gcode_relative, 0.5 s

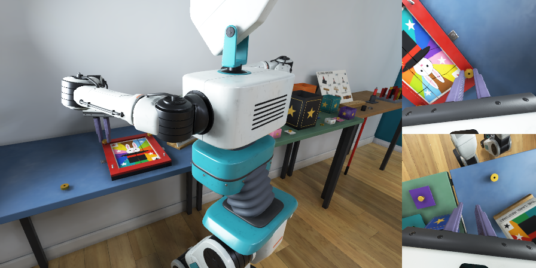R 290 -240 911, 0 0 -100, 59 81 0, 34. L 604 226 873, 0 0 -100, 70 71 0, 24. Base. Camera -342 532 1323, 65 -63 -42, -69 -72 3

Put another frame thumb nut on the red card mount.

T2 G91 G1 X-0.3 Y-0.1 Z-6.8 A0.0 B0.0 C0.0 S17.5
